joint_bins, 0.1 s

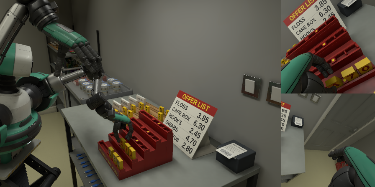R joints 137 44 -66 82 -93 115 -143, 455 -236 499, 0 0 -100, 100 0 0, 96, tips 15 -12 123, 21 106 124, 4 106 125, -13 107 122, -28 104 102. L joints 120 26 -106 107 73 -94 117, 510 67 120, 1 -2 -100, -79 -62 0, 28, tips 15 -25 125, 24 -67 125, 7 -67 125, -10 -42 59, -22 -41 53. Torso joints 215. Base. Camera 698 -833 660, -11 93 -34, 99 11 -1

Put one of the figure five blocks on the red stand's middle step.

128 128 128 128 128 128 128 255 128 128 128 128 128 128 128 128 128 128 128 128 128 128 128 130 131 130 129 130 126 125 86 128 128 128 128 128 128 128 128 128 128 128 128 127 128 127 128 128 128 128
